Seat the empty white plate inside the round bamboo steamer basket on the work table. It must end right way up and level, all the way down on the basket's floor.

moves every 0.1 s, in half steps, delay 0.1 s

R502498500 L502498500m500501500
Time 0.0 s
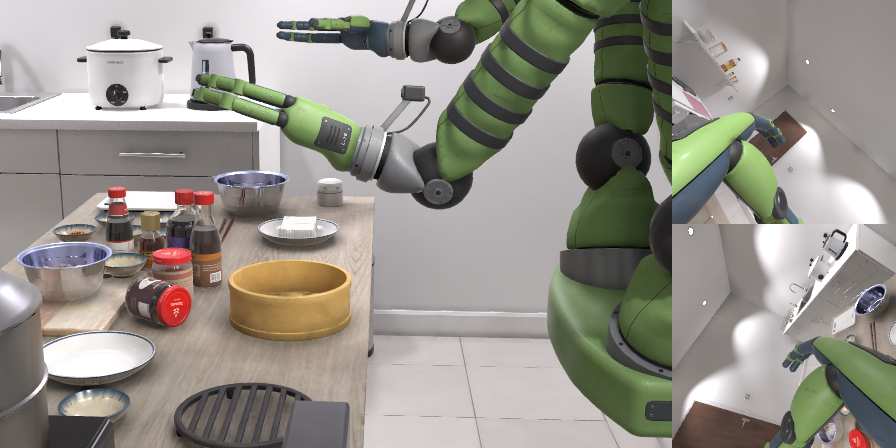C515 R483523652408491462461514591118t515472641i523610644m506610644e622483678 L469539537422489562555534576118t515527641i523390644m506390644e580486493

L495502505496502499500t500495502i500506500m500506500
L483510515489502496500t500489502i500512500m500512500
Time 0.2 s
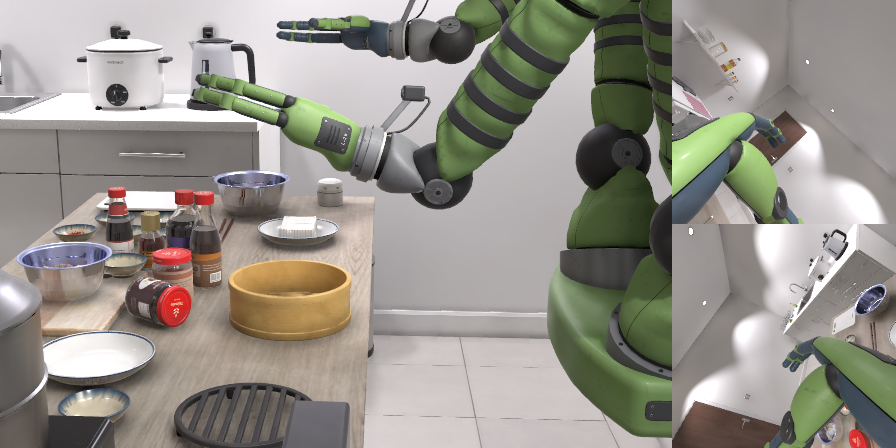C515 R483523653408491462461514591118t515472641i523610644m506610644e622483678 L469539537422489562555535576118t515527641i523391644m506392644e580486493

L468520526479504494500t500489502i500512500m500512500
L454530538469506490500t500492503i500512500m500512500
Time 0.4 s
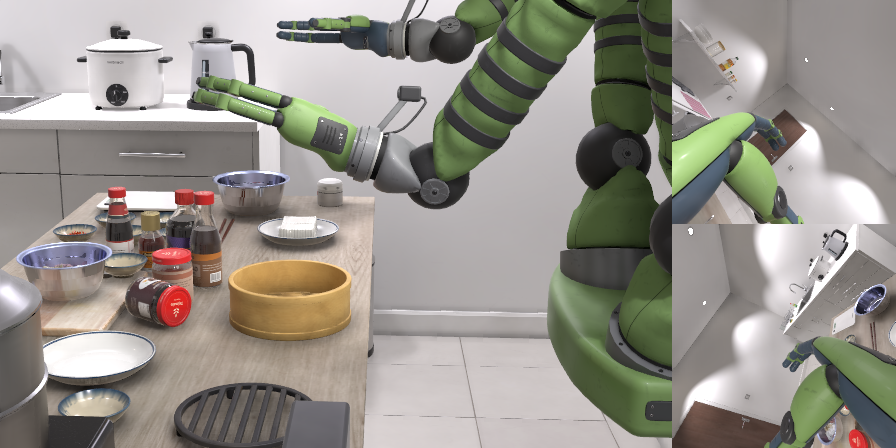C515 R483523653408491462461514591118t515472641i523610644m506610644e622483678 L467540539422493563556537574102t515517643i523401644m506401644e578486493

L444538544462508488500t500490500i500512500m500512500
L437542549458508486500t500492499i500512500m500512500
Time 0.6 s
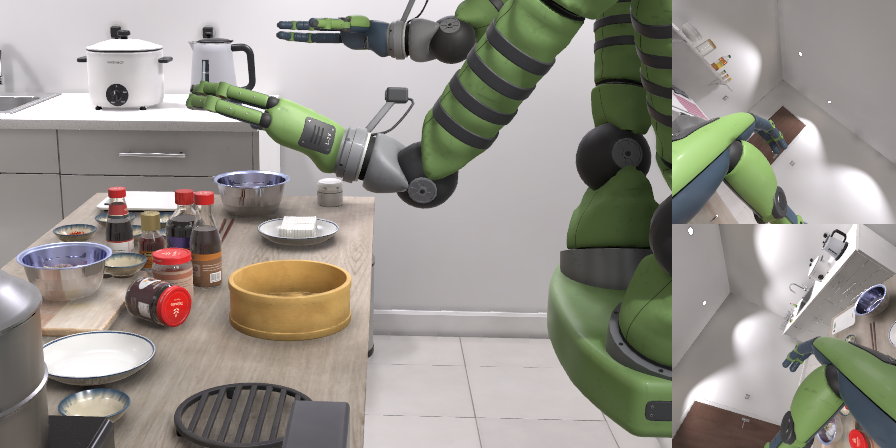C515 R483523653408491462461514591118t515472641i523610644m506610644e622483678 L463544542424502565559542569091t515514645i523408644m506408644e575487494

L435544552454510485500i500512500m500512500
L432546556454510485500t500495500i500512500m500512500
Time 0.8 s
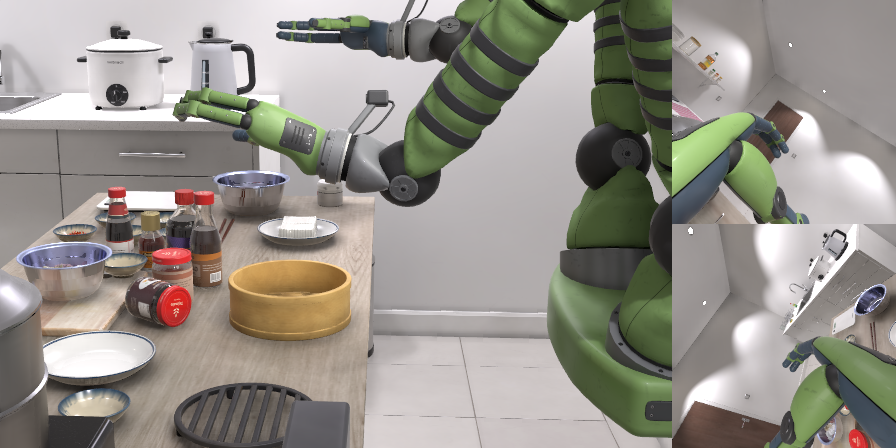C515 R483523653408491462461514591118t515472641i523610644m506610644e622483678 L457548546426513566563547562079t515510646i523416644m506416644e571488495

L434550556454510485500t500492499i500512500m500512500
L434554554454508485500t500491500i500512500m500512500
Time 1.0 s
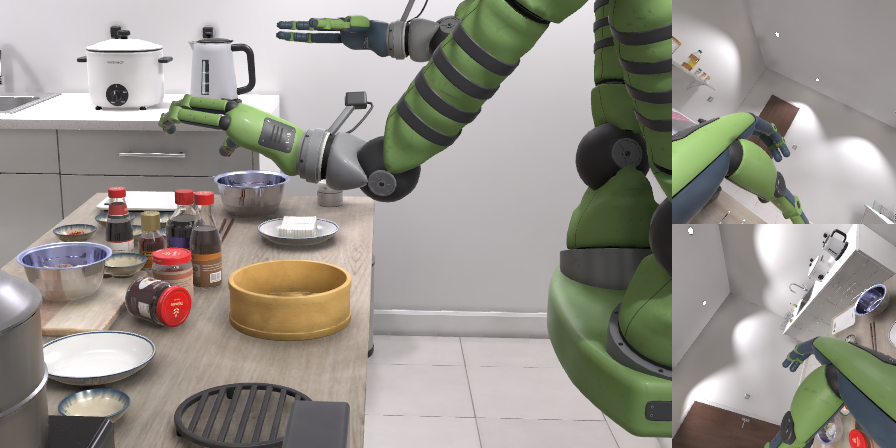C515 R483523653408491462461514591118t515472641i523610644m506610644e622483678 L452553551428524565566552554067t515506644i523424644m506424644e567489496

L439560551454508485500t500493501i500512500m500512500
L444564548454508485500t500490501i500505500m500505500
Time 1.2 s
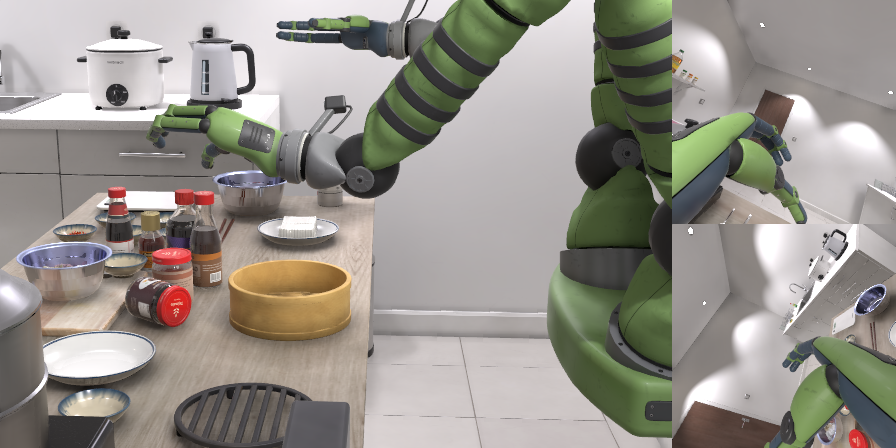C515 R483523653408491462461514591118t515472641i523610644m506610644e622483678 L446558555431535563570555545055t515502645i523432644m506431644e563491498

L449572543454510485500t500490501i500505500m500505500
L455576540454510485500t500489501
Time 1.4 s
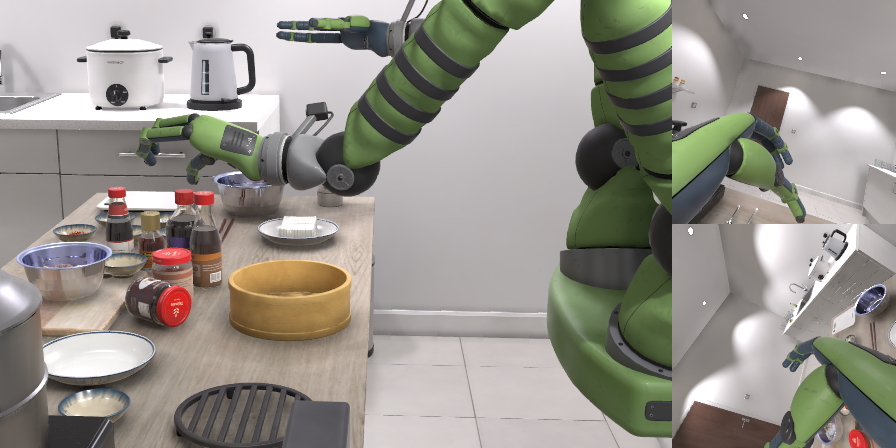C515 R483523653408491462461514591118t515472641i523610644m506610644e622483678 L442564558434546560573557536046t515495646i523434644m506434644e559492500

L461584533454510485500t500488501
L468588528454510485500t500497500i500503499m500502499
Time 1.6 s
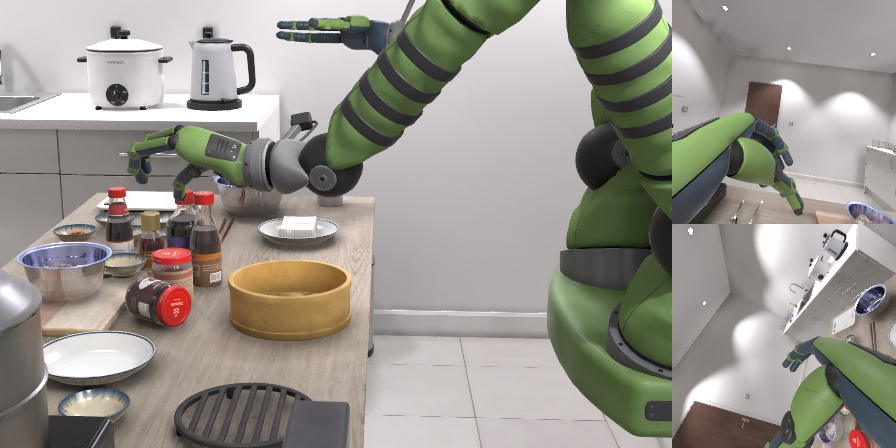C515 R483523653408491462461514591118t515472641i523610644m506610644e622483678 L439571561438556555577558527037t515488646i523436644m506436644e555494503

L475592526454508485500t500490501i499508497m500504498
L479594522454508487500t500497500i500499500m501500500
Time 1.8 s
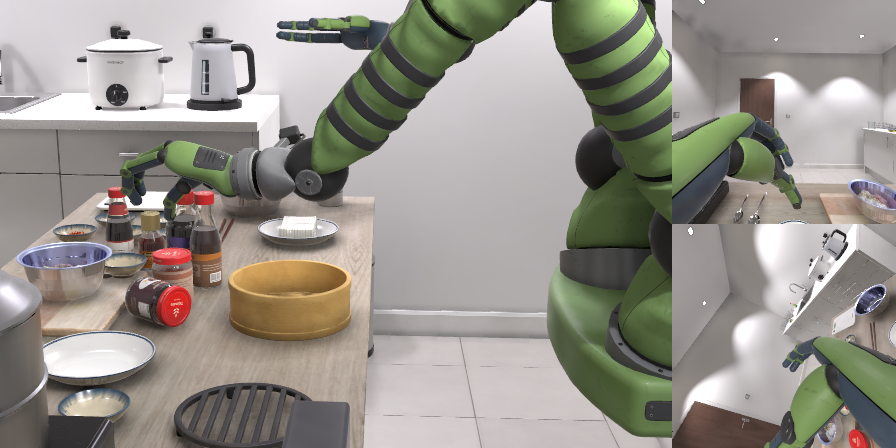C515 R483523653408491462461514591118t515472641i523610644m506610644e622483678 L436579563443565549580557517032t515485647i523440643m506438643e551496506

L484594521454510487500t500493501i500501500m500501500
L485596515454510487500t500487501i499505499m500503500
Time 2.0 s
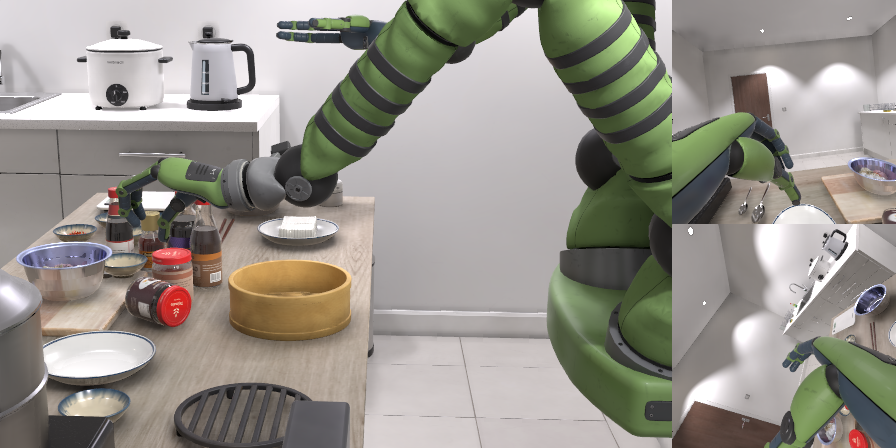C515 R483523653408491462461514591118t515472641i523610644m506610644e622483678 L435588564446573542582556508028t515481647i523439643m506438643e547498510

L487598516454510485500t500500499i500498501m500499501
L489598514454508485500t500504499
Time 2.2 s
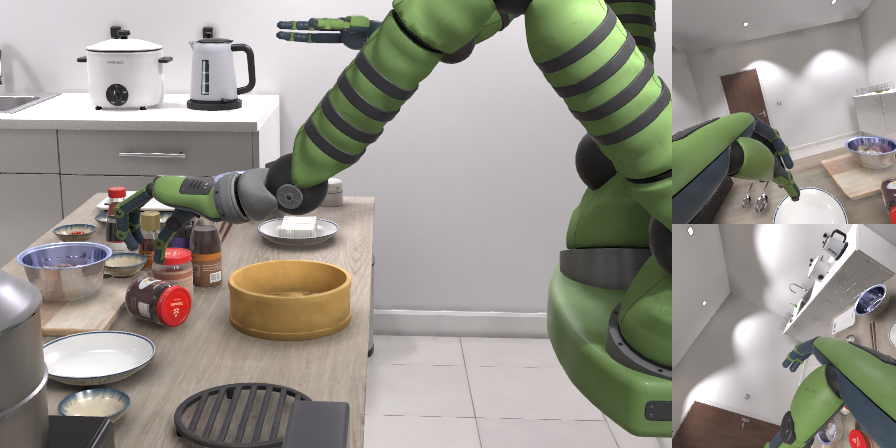C515 R483523653408491462461514591118t515472641i523610644m506610644e622483678 L434596565450580533585553499018t515475648i522443642m506440643e544500514

L491598515454508485500
L491596513454508485500
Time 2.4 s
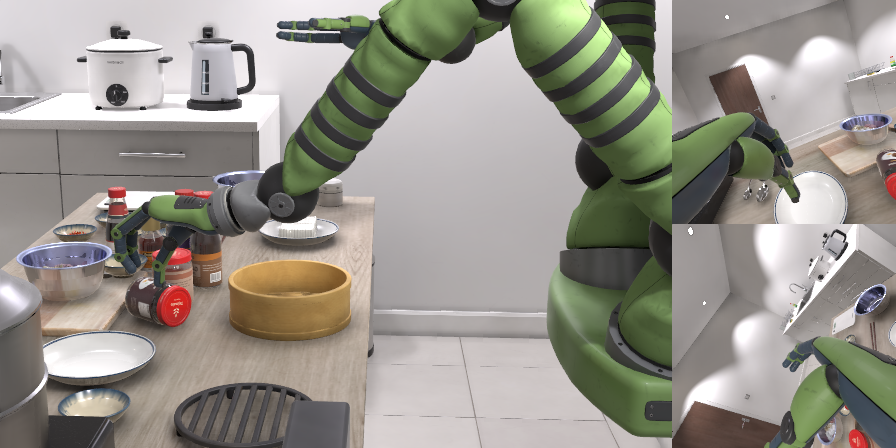C515 R483523653408491462461514591118t515472641i523610644m506610644e622483678 L433604566455586524587548490028t515481647i523437644m506437644e541502520

L493590513462508488500
L494582509473506493500
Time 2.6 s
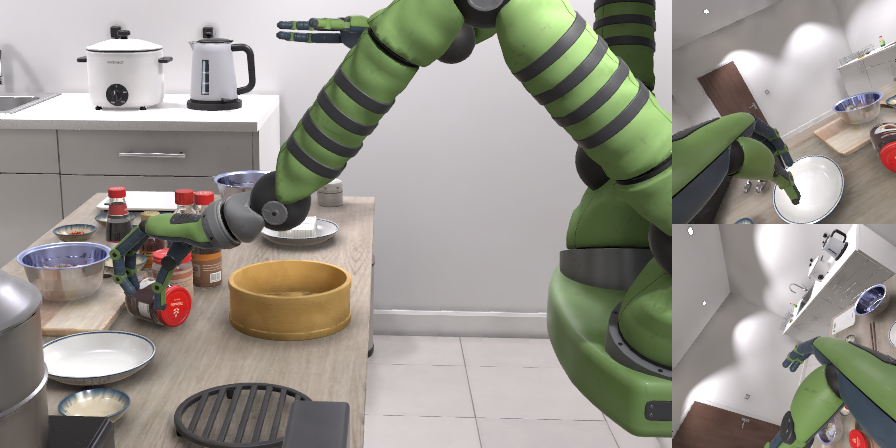C515 R483523653408491462461514591118t515472641i523610644m506610644e622483678 L433612566459590515589543483029t515481647i523437644m506437644e538504527

L495568505
L497554504494500499500
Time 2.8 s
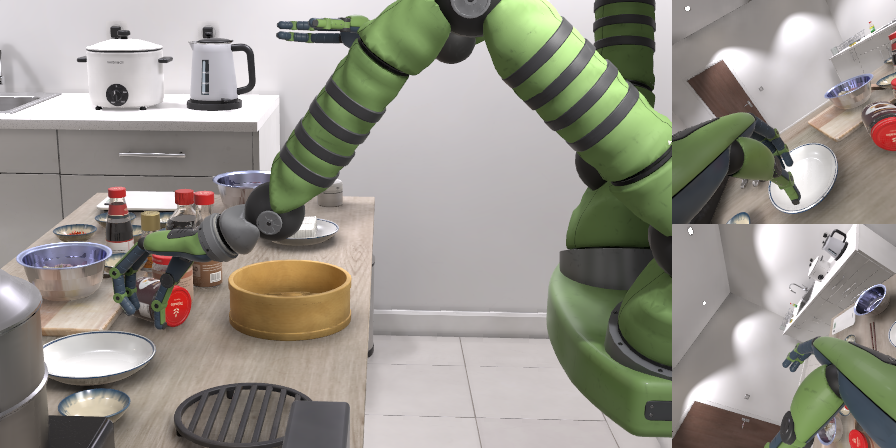C515 R483523653408491462461514591118t515472641i523610644m506610644e622483678 L432619567461591510589541479029t515481647i523437644m506437644e535507531

L498536502
hold
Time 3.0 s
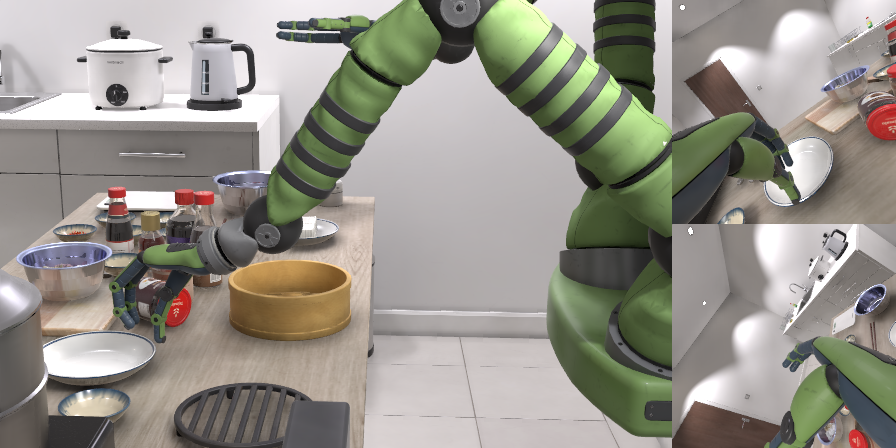C515 R483523653408491462461514591118t515472641i523610644m506610644e622483678 L432622567461592509589540479029t515481647i523437644m506437644e533509532

hold
hold
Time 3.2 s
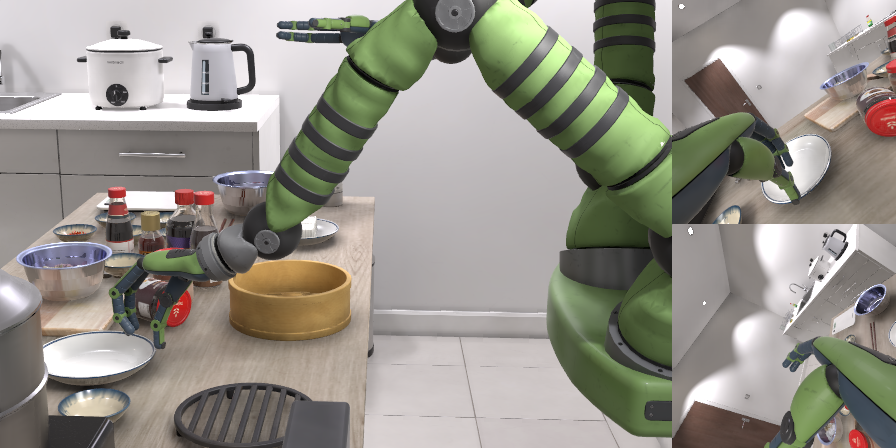C515 R483523653408491462461514591118t515472641i523610644m506610644e622483678 L432623567461592509589540479029t515481647i523437644m506437644e533510532

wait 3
L504498499
hold
hold
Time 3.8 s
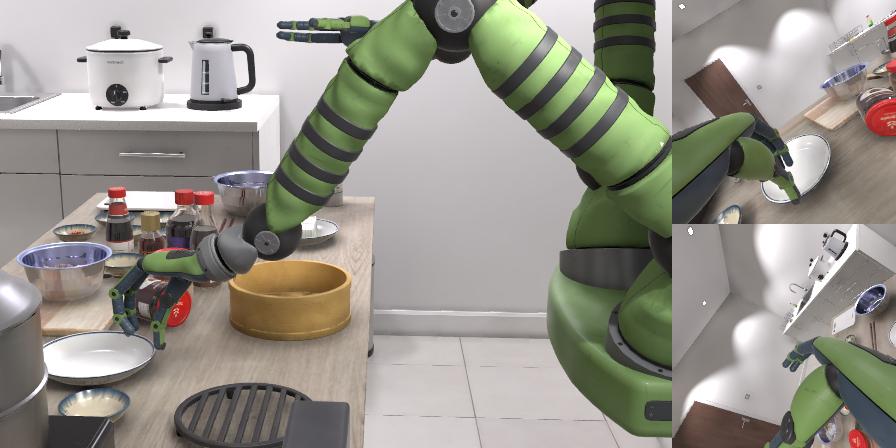C515 R483523653408491462461514591118t515472641i523610644m506610644e622483678 L432623567461592509589540479029t515481647i523437644m506437644e533510532

L502496498
hold
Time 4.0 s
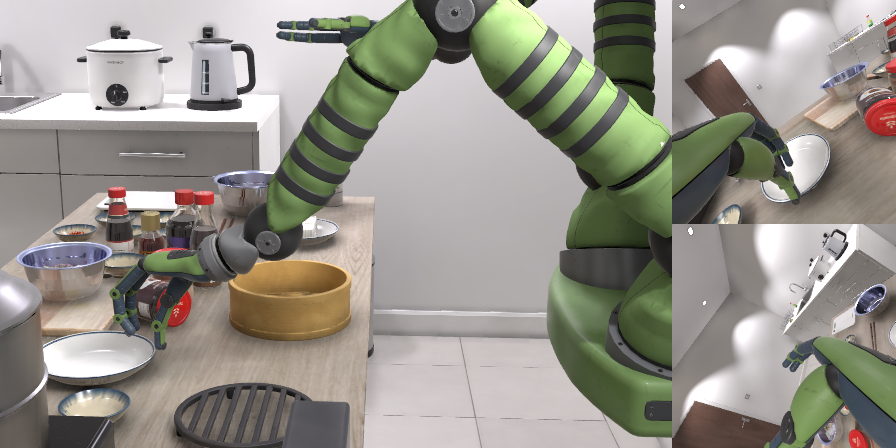C515 R483523653408491462461514591118t515472641i523610644m506610644e622483678 L432623567461591509589540479029t515481647i523437644m506437644e533510532

hold
hold
L505508497
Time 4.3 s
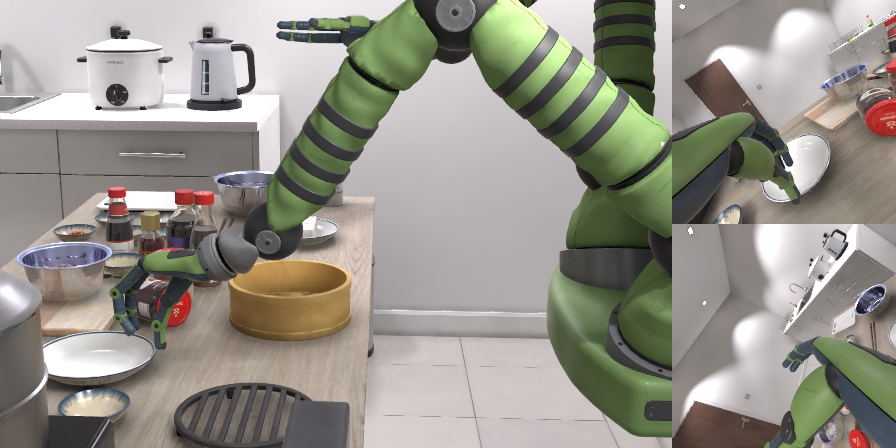C515 R483523653408491462461514591118t515472641i523610644m506610644e622483678 L432623567461591509589540479029t515481647i523437644m506437644e533510532

L507520495
L507530495
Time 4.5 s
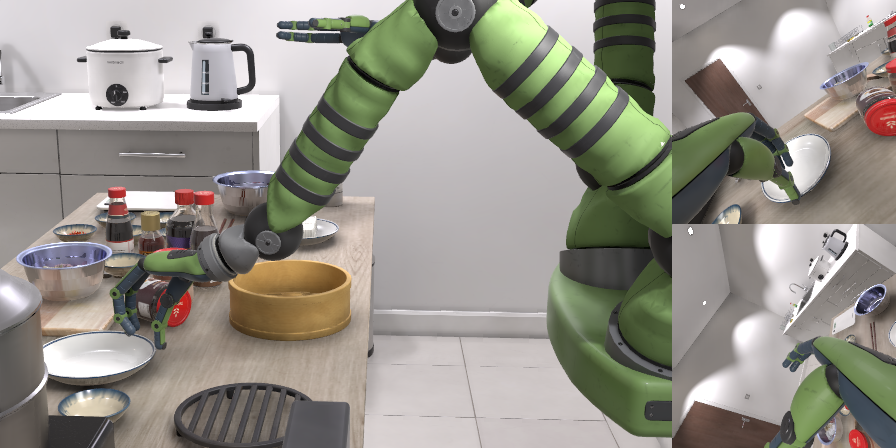C515 R483523653408491462461514591118t515472641i523610644m506610644e622483678 L432624567461591509589540479029t515481647i523437644m506437644e532510532

L505534495
L503532496
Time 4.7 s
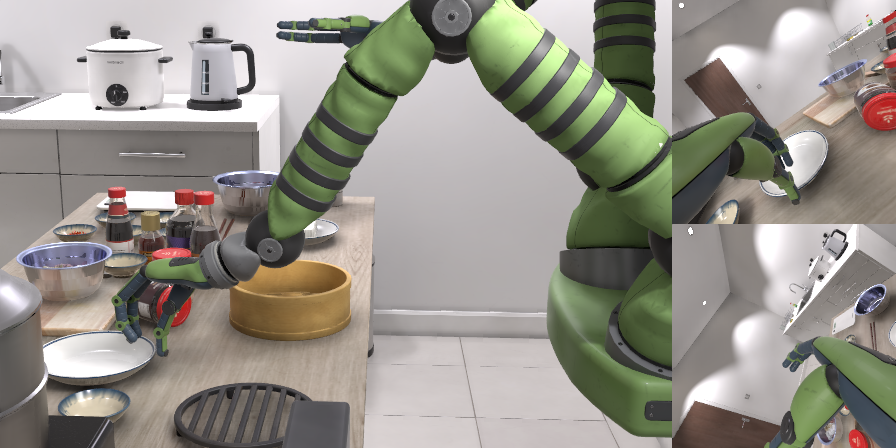C515 R483523653408491462461514591118t515472641i523610644m506610644e622483678 L433627566461592509589540479029t515481647i523437644m506437644e531512532

L502530498
L502524500
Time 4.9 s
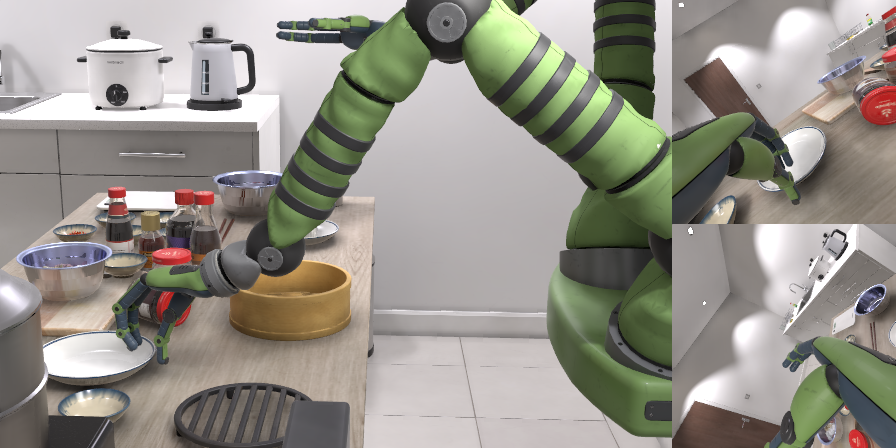C515 R483523653408491462461514591118t515472641i523610644m506610644e622483678 L433630566461592509589540479029t515481647i523437644m506437644e530513532

L502518500
hold
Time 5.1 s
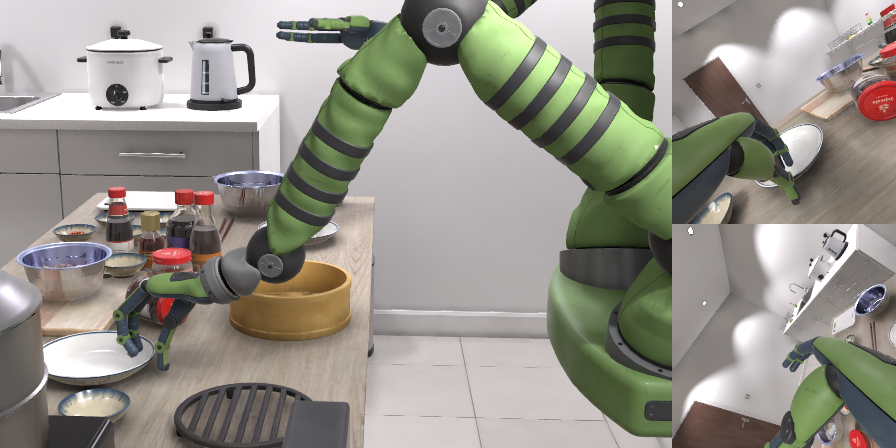C515 R483523653408491462461514591118t515472641i523610644m506610644e622483678 L433632566461591509589540479029t515481647i523437644m506437644e529514532

L502506498
hold
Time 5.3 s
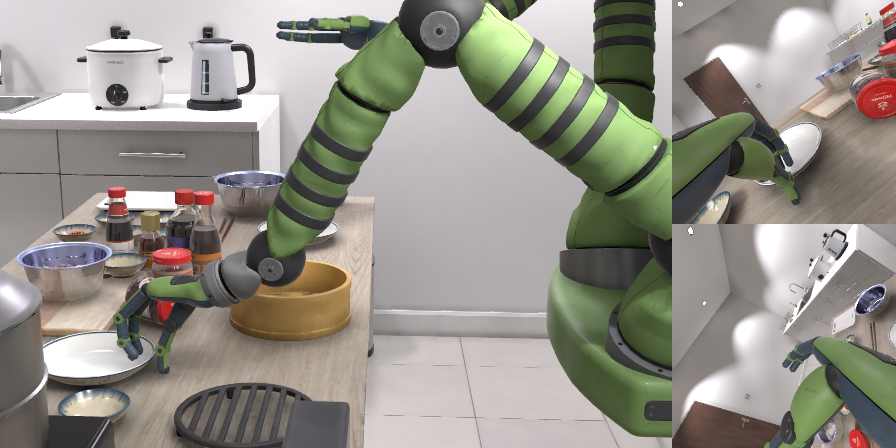C515 R483523653408491462461514591118t515472641i523610644m506610644e622483678 L433632566461591509589540479029t515481647i523437644m506437644e528515532

hold
hold
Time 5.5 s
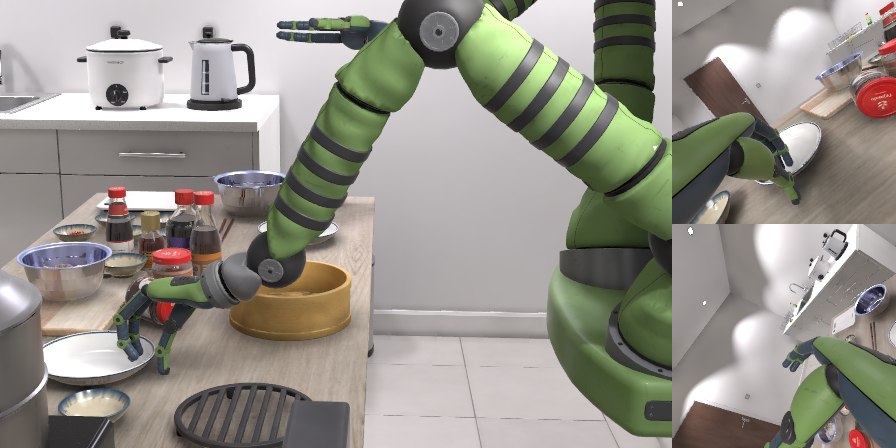C515 R483523653408491462461514591118t515472641i523610644m506610644e622483678 L433633566461591509589540479029t515481647i523437644m506437644e528515532

Lt500497500i500503500m500503500
L502500498i500503499m500502499
Lt500487500i499508497m500504498
L502502498t500496500i500504500m500505500
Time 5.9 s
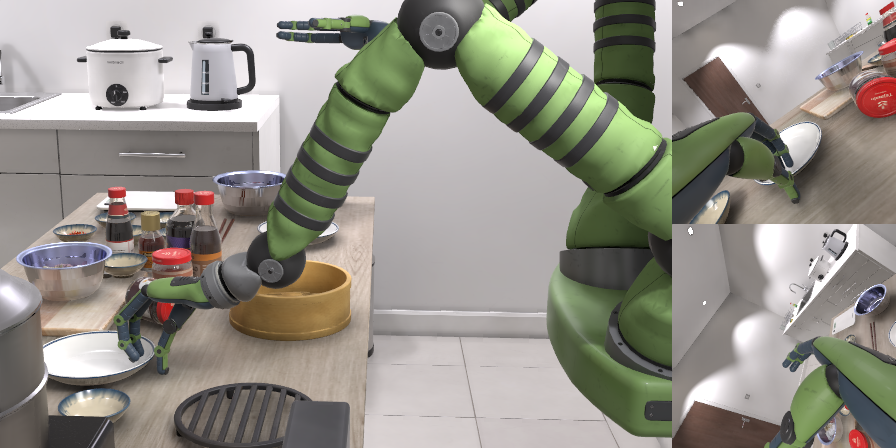C515 R483523653408491462461514591118t515472641i523610644m506610644e622483678 L433633566461591509589540479024t515479647i523440643m506439643e528515532

L500502498t500496500i500506501
L500502498t500497500i501501502m500504501
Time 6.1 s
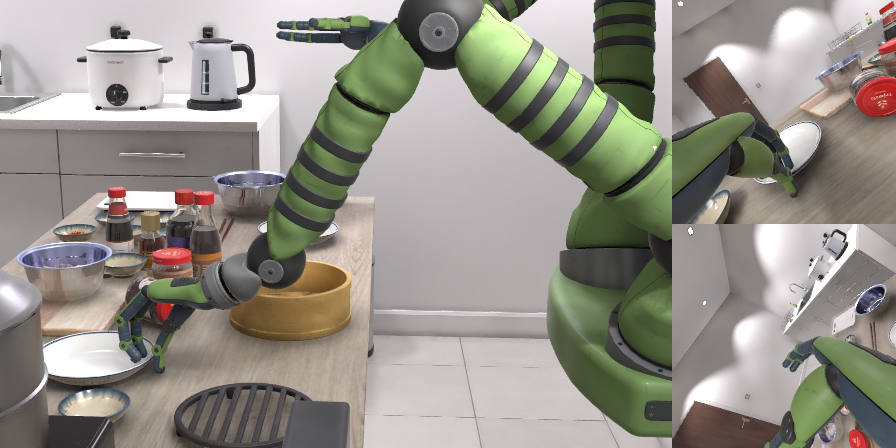C515 R483523653408491462461514591118t515472641i523610644m506610644e622483678 L433633566461592509589540479015t515473647i523443643m506442643e528515532

Lt500496499i500504500m500505500
Li500505500m500505500
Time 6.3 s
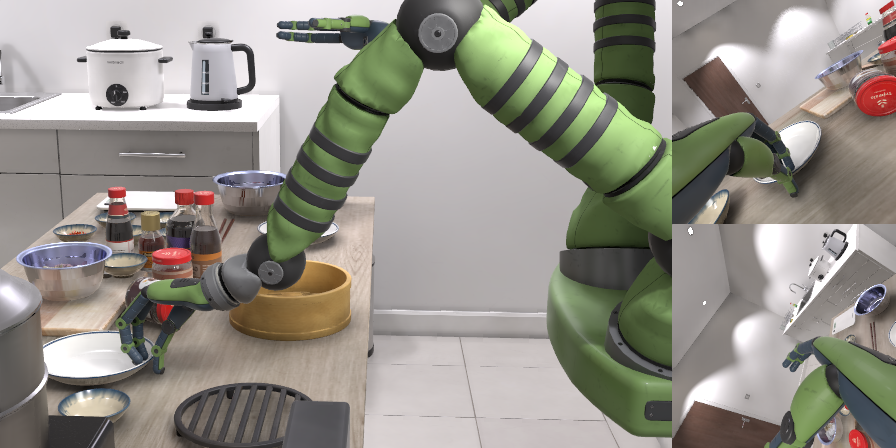C515 R483523653408491462461514591118t515472641i523610644m506610644e622483678 L433633566461591509589540479011t515471647i523445644m506445644e528516532

Lt500496500i500501500m500501500
Lt500498500i500502499m500502499
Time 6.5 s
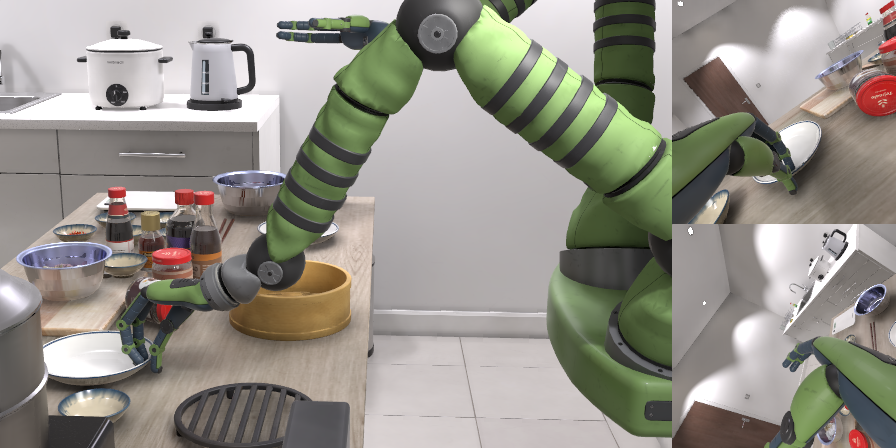C515 R483523653408491462461514591118t515472641i523610644m506610644e622483678 L433633566461591509589540479008t515469646i523446644m507446644e528515532

Lt500487499i498508496m499505497
Lt501477497i497515493m499509496
Lt502471496i497517492m499511495
L502498498
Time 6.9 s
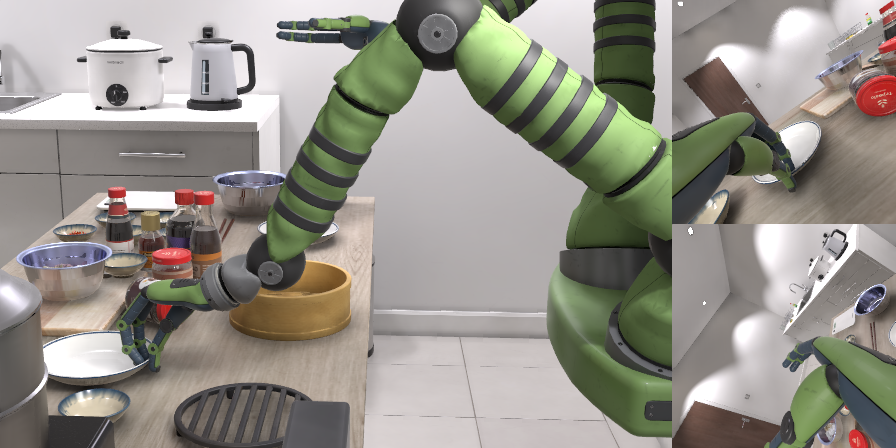C515 R483523653408491462461514591118t515472641i523610644m506610644e622483678 L433633566460591509589541479004t515466646i523448643m506446644e528516532

L502488498t502472496i497517493m500512495
L500476500i497517492
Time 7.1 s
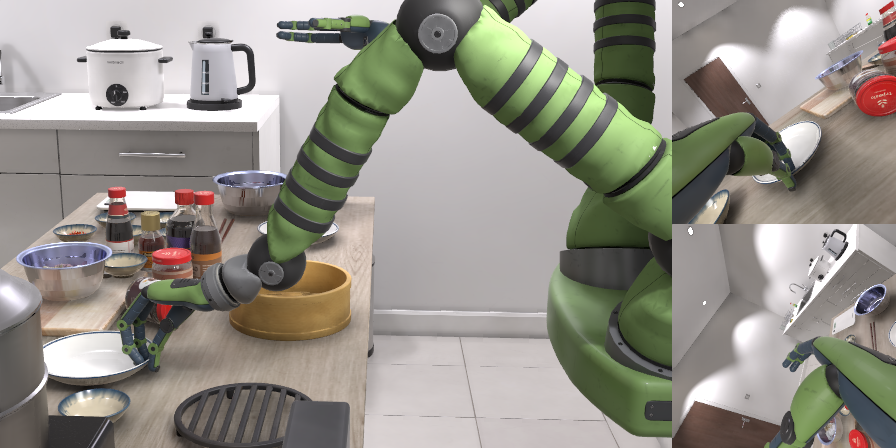C515 R483523653408491462461514591118t515472641i523610644m506610644e622483678 L433633566460591509589541479003t515465646i523448644m506446644e528515532

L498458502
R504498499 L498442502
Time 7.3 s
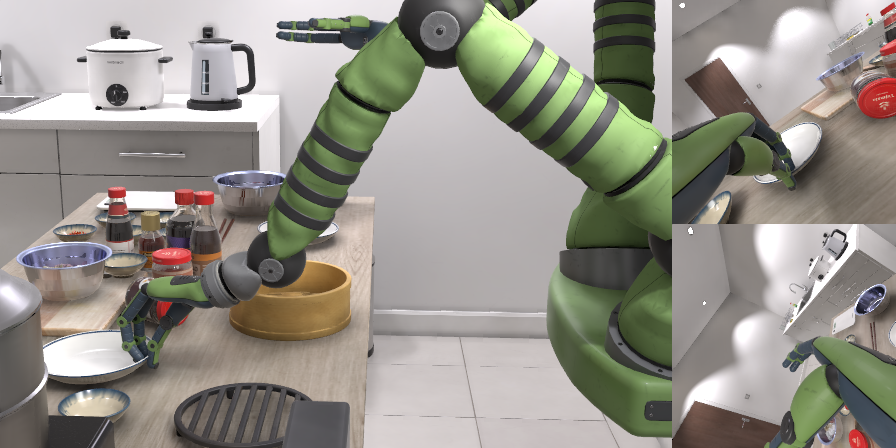C515 R483523653408491462461514591118t515472641i523610644m506610644e622483678 L432631566460591509589541479002t515465647i524448644m507447644e529514532

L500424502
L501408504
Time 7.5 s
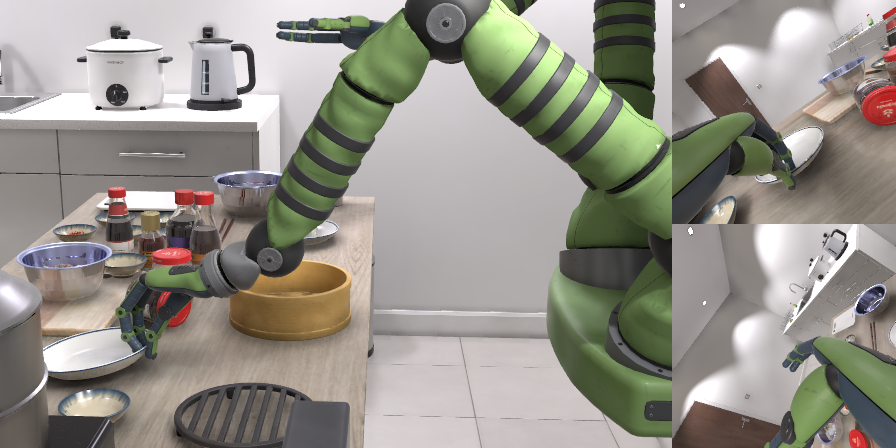C515 R483523653408491462461514591118t515472641i523610644m506610644e622483678 L432625566460591509589541480000t515463647i524448643m507448644e532511532

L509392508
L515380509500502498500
